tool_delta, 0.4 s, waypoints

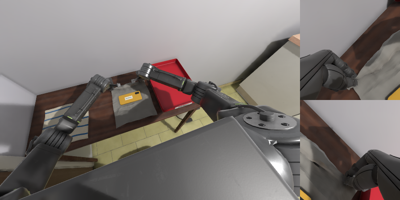R -67 590 492, -1 100 1, -39 -1 92, 0, tips 11 38 104, 18 38 104, 2 42 106, -11 38 102, -24 40 91. L -247 590 430, 0 100 1, 23 1 -97, 0, tips 12 -34 105, 18 -44 106, 4 -42 106, -11 -38 103, -24 -40 92. Base. Camera 631, 0 87 50, 100 0 0

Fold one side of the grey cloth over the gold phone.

R508404495474500500500t505522489i498489495m502491496r500500500l500500500 L509594495526500500500t504473487i498516493m501509496r500500500l500500500 B500500500
